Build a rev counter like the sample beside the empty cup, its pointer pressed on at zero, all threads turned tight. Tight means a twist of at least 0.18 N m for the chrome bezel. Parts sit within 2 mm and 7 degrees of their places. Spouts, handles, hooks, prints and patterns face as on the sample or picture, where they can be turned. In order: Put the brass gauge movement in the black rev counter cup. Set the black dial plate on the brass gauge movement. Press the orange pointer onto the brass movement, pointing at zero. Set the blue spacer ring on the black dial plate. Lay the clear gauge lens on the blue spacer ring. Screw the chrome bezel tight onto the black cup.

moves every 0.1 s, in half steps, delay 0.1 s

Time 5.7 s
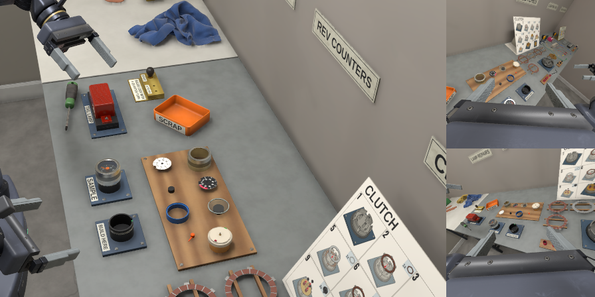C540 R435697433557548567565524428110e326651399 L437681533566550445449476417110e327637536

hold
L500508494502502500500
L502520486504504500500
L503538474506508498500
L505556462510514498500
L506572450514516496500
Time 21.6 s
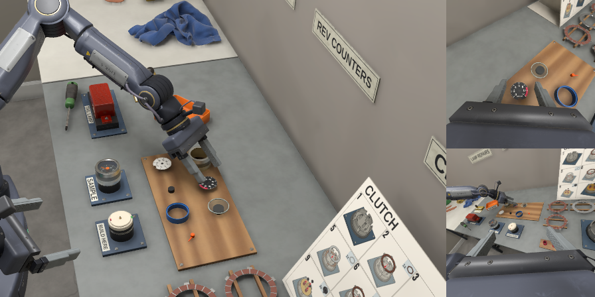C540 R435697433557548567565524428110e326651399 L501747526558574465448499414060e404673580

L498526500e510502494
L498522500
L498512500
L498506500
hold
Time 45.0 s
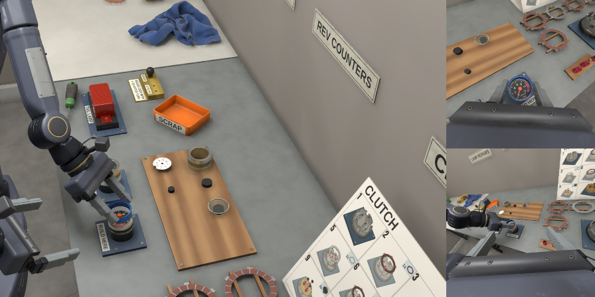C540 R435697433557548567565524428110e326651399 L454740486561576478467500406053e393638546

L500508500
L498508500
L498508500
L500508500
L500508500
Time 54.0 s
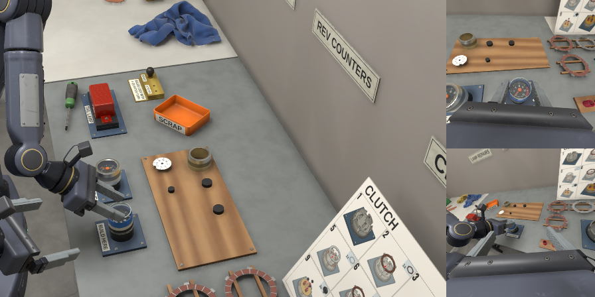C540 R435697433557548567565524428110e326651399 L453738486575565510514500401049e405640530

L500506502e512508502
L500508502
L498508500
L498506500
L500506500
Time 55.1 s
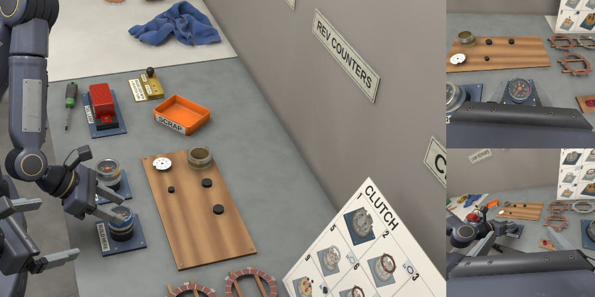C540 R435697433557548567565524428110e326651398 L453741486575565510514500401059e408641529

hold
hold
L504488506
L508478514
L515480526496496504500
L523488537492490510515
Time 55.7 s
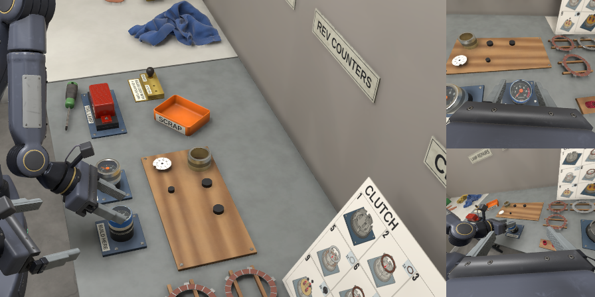C540 R435697433557548567565524428110e326651398 L454738488575565511514500401062e405640532

L527492541488482516500
L527496543487476520500
L532498549487476522500
L538498559485476522500
L540498565485476520500
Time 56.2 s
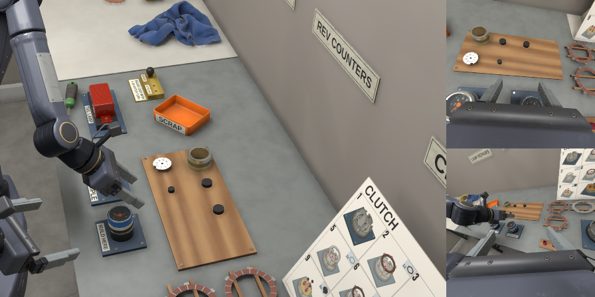C540 R435697433557548567565524428110e326651398 L462737499561577515531494405077e398639541

L542500565487474522500
L542500563487476522500
L542500563485476522500
L540500563485476522500
L538498563487476522500
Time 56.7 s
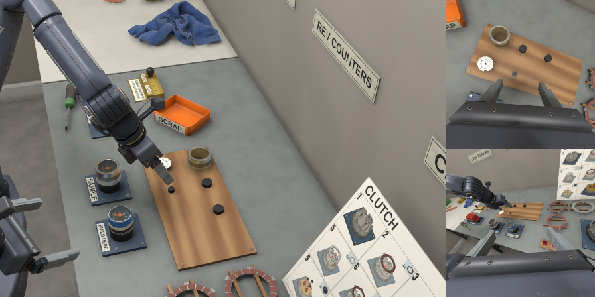C540 R435697433557548567565524428110e326651398 L474737517540591515554490416077e399642550

L538500563487476520500
L540500563487474520500
L540500563487474522500
L538500557487476522500
L532500549485474522500
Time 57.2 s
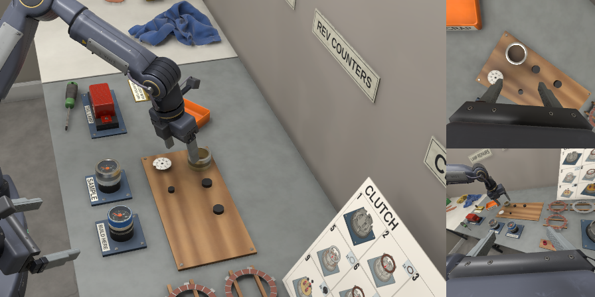C540 R435697433557548567565524428110e326651399 L485737534517598509574493433077e407651556

L525504539487476520500
L525518539492484514500
L525532539496492506500
L515536528498496502500
L506532512
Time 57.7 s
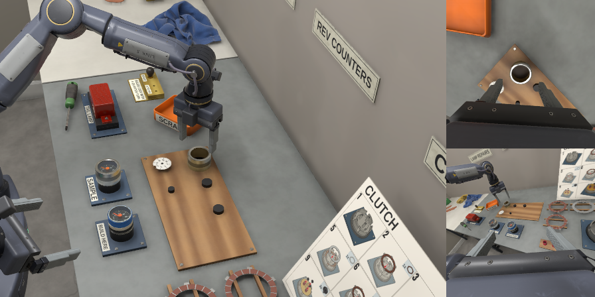C540 R435697433557548567565524428110e326651399 L493741546500600500585500447077e418663559

L500518500
hold
L498498500
hold
hold
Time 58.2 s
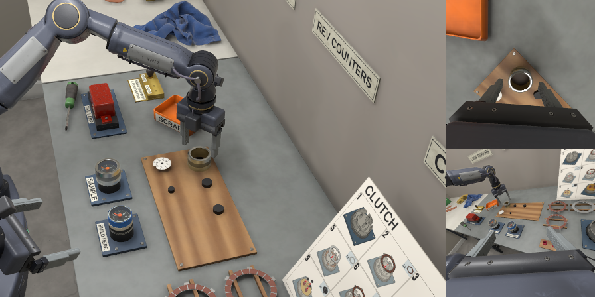C540 R435697433557548567565524428110e326651399 L494746547500600500585500448077e420665560

hold
L498498498
L496496498
hold
L498498498
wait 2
L498510500
L496522500
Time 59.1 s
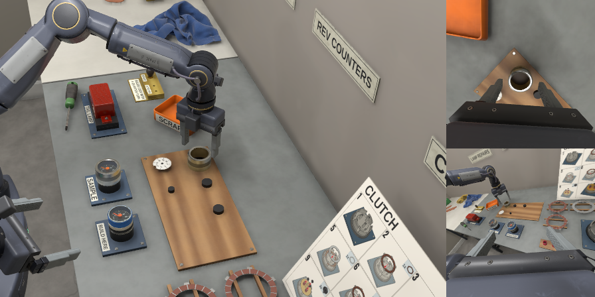C540 R435697433557548567565524428110e326651398 L494745547500600500585500448077e419665560

L496528500
L498526500
L498524500
L498520500
L498512500
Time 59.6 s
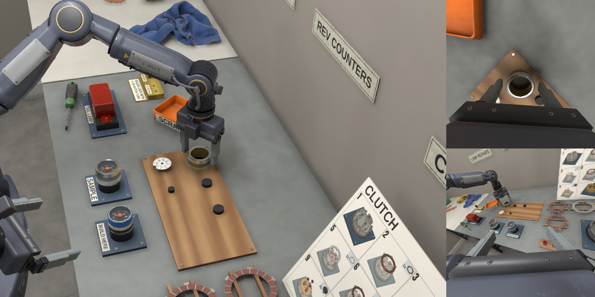C540 R435697433557548567565524428110e326651398 L494752547500600500585500448077e421667560

L498504500
hold
hold
L498498498500500500479
hold
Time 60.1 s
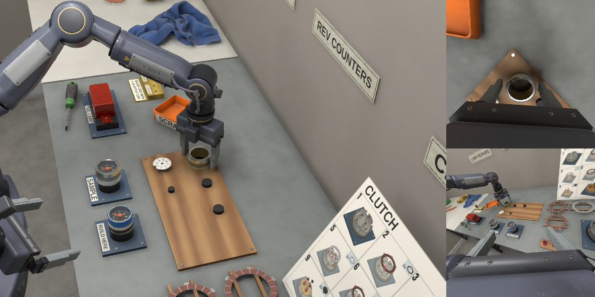C540 R435697433557548567565524428110e326651398 L493754547500600500585500448077e421668561

hold
hold
hold
hold
L498484500
L498466500
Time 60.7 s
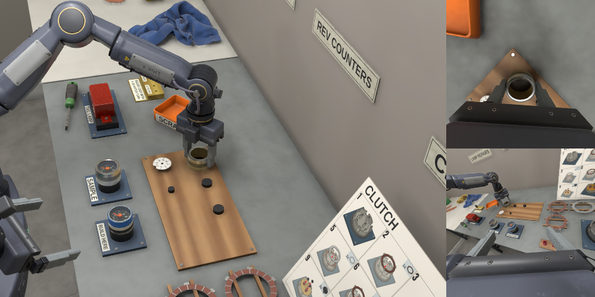C540 R435697433557548567565524428110e326651398 L493754547500600500585500448058e421668561

L498444498
L494428494
L481422477500496500500
L469432455500492500500
L454454433500486500500
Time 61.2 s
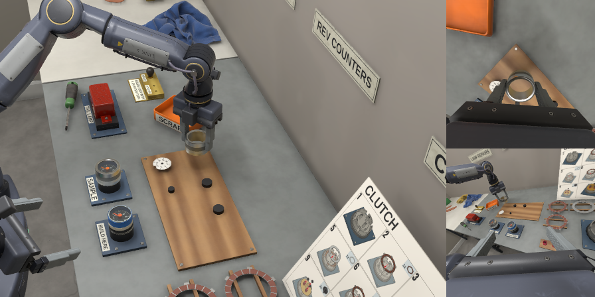C540 R435697433557548567565524428110e326651399 L491738544500600500586500450058e417662559

L444480420500478500500
L439494416500476500500
L439498414500478500500
L439500414500478500500
L439500412500478500500
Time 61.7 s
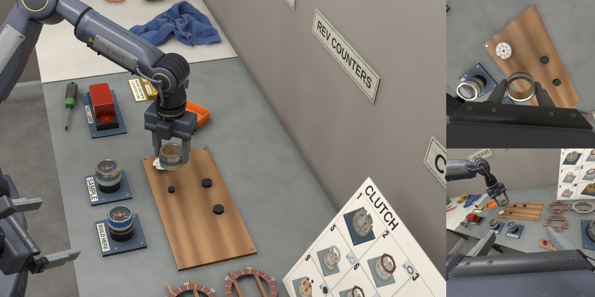C540 R435697433557548567565524428110e326651398 L476734522501600500594500467058e409650553

L439498414498478502500
L439498414498480502500
L441498414500478500500
L444498420500478500500
L448502428498480500500
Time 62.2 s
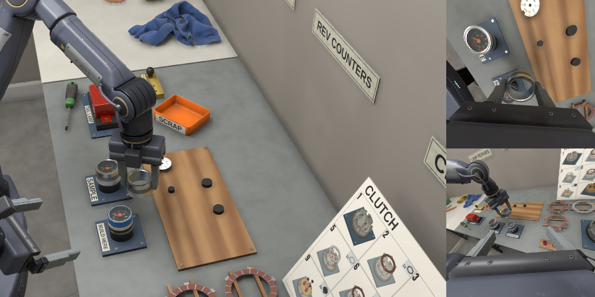C540 R435697433557548567565524428110e326651398 L460734498500600501599500487058e405644545

L458506441498484500500
L471512459500490500500
L483516478
L492510490
L498502498
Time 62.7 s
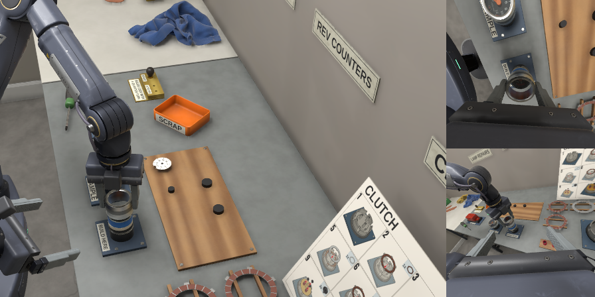C540 R435697433557548567565524428110e326651398 L452737486500600501600500497058e405642538

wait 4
L500500502
hold
hold
hold
L498500502
L498506502
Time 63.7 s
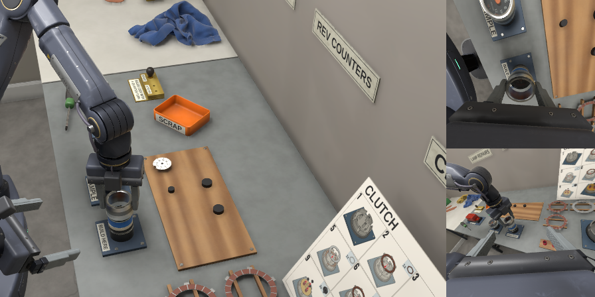C540 R435697433557548567565524428110e326651398 L452737487500600500600500497058e406642538

L498508500500494500500
L498510500500484500500
L498510500498476500500
L498510500498474500500
L498508500500474500500
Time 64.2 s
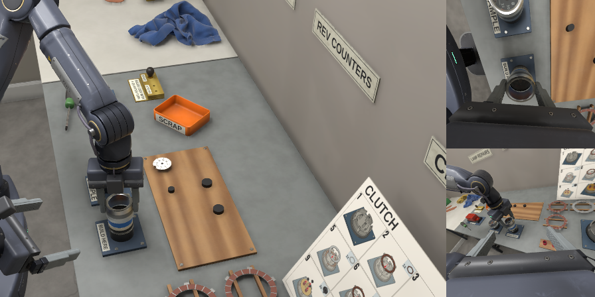C540 R435697433557548567565524428110e326651398 L452739487500600500599500510058e406642537

L498508500500474500500
L498510500500474500500
L498510502500476500500
L500508500500476500500
L500508500500474500500
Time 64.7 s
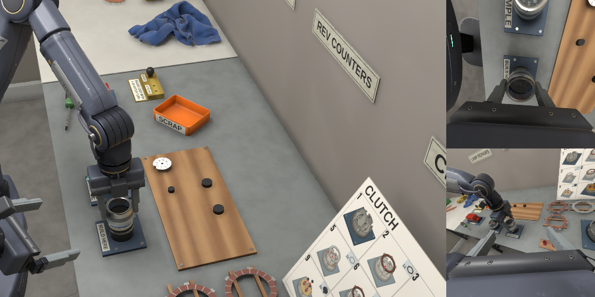C540 R435697433557548567565524428110e326651398 L452742487500600500594500533058e407642535

L500510500500474500500
L498510500500474500500
L498510500500480500500
L498508500
L498508502500498500500
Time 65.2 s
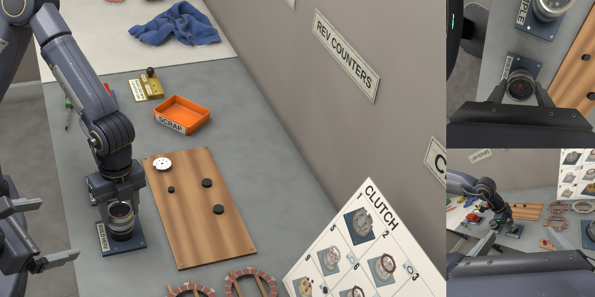C540 R435697433557548567565524428110e326651398 L452745486500600500585500553058e408642533

L498510502
L498508502
hold
hold
L498500502500544500500e509512518
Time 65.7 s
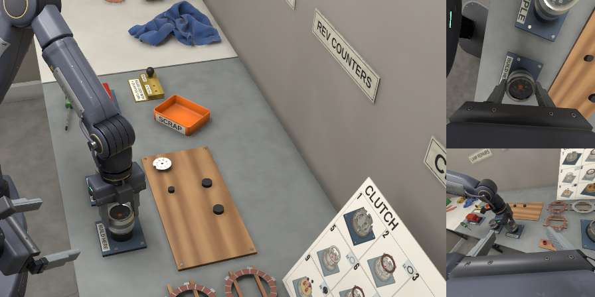C540 R435697433557548567565524428110e326651398 L452747486500600500585500553058e408642533

L498500502500590500500
L498500502500606500500
L498500502500608500500
L498500502500608500500
L498500502500606500500
